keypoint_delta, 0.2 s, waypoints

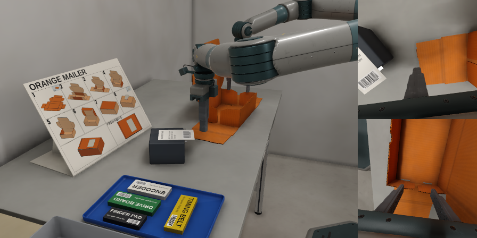R 268 424 1439, -1 100 1, -90 -1 44, 77. L 83 457 1063, 1 100 0, 45 0 89, 0. Base. Camera 1292, 0 37 93, 100 1 0

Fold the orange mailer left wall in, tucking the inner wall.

R499509500507499497498502501 L494513491502500504498500496 B500500500
